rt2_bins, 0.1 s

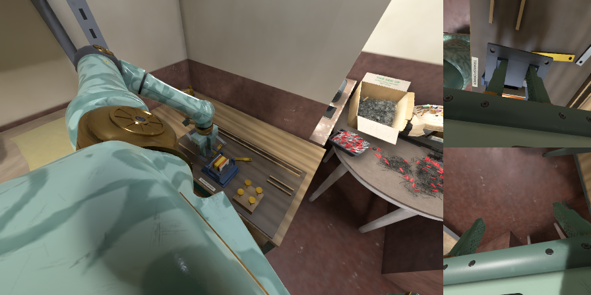R 370 -187 977, 0 -1 -100, 0 100 -1, 110. L 257 493 916, 0 0 -100, 94 35 0, 31. Base. Head 60 48. Camera 85 68 1437, 34 58 -74, 86 -51 0

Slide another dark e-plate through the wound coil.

0 128 128 128 128 128 128 0 128 128 123 128 128 128 255 128 128 128 128 128
